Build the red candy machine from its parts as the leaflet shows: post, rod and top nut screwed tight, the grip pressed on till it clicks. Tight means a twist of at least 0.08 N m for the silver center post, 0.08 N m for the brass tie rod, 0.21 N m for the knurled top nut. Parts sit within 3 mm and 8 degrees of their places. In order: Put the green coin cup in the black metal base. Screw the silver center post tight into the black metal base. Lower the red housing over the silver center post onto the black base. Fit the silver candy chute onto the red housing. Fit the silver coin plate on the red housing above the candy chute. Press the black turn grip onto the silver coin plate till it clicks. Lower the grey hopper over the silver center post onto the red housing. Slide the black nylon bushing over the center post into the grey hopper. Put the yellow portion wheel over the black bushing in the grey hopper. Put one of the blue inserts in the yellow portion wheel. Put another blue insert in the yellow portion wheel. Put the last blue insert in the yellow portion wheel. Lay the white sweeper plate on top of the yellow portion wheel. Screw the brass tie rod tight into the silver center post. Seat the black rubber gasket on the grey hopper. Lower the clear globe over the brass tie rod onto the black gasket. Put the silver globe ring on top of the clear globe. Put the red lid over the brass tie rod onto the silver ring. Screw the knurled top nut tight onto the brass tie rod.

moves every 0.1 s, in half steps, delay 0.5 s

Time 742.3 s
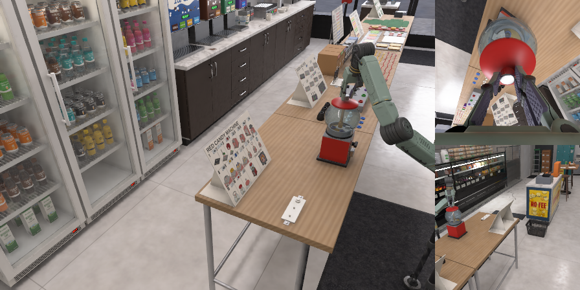C532 R650660606501595533400499504028e672666527

R501500502505608541500e499502492
R500500500504608539500e499504492
R500500500503608537500e498504494
R500502500503608535500e498504494
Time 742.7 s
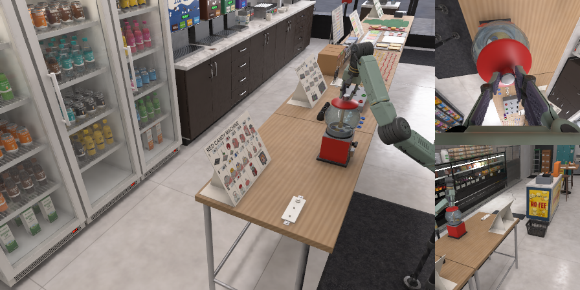C532 R650660607501595531439476576029e671667529

R500502500501608535500e499502496
R500502500502608537500e499502498
R500502500499606536500e499502498
R499502498500608538500e499500498
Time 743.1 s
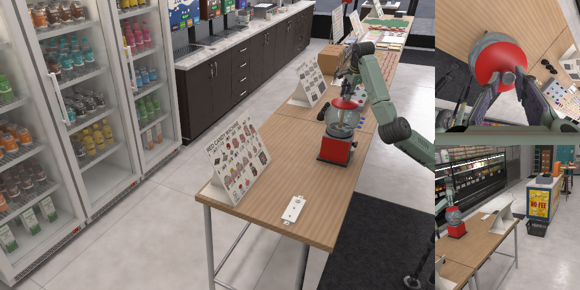C532 R650660607500595531508469595030e672667528

R500504500500606538500e499500498
R499506498500606538500e499502498
R498506501498608540500e500502500
R498508501498608540500e499502498
